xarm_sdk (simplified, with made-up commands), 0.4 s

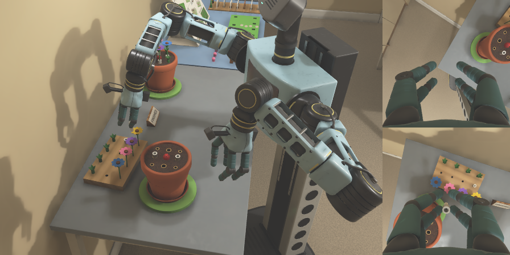R 537 -115 245, 27 -7 -96, -23 -97 1, 8, tips 18 -13 130, 19 11 129, -19 14 131, -19 -14 131. L 361 273 330, 26 0 -97, 0 -100 0, 35, tips 19 26 131, 19 -26 131, -19 -26 131, -19 26 131. Base. Camera 686 914 1038, -27 -73 -63, -94 34 0
right.set_servo_cartesian([536.6, -115.1, 245.0, 179.4, -16.1, -13.0])
right.set_gripper_position(60)
right.move_thumb(18.2, -12.6, 130.3)
right.move_index(18.6, 11.4, 129.2)
right.move_middle(-18.6, 14.1, 131.1)
right.move_ring(-18.6, -14.4, 131.0)
left.set_servo_cartesian([360.5, 272.9, 329.6, 179.8, -15.2, -0.2])
left.set_gripper_position(270)
left.move_thumb(18.8, 26.1, 131.2)
left.move_index(18.6, -25.6, 131.2)
left.move_middle(-18.6, -25.9, 131.1)
left.move_ring(-18.6, 25.8, 131.3)
base.move(0.0, 0.0, 0.0)

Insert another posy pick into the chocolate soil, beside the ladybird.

right.set_servo_cartesian([494.6, -8.0, 252.6, 179.7, -15.4, 6.3])
right.set_gripper_position(61)
right.move_index(18.6, 11.5, 129.1)
right.move_middle(-18.6, 8.9, 129.3)
right.move_ring(-18.6, -9.4, 129.2)
left.set_servo_cartesian([360.6, 272.8, 329.6, 179.7, -15.2, -0.2])
left.set_gripper_position(274)
left.move_thumb(18.8, 26.3, 131.2)
left.move_index(18.6, -25.9, 131.3)
left.move_middle(-18.6, -26.0, 131.1)
left.move_ring(-18.6, 26.1, 131.4)
base.move(-0.1, -0.1, 0.0)
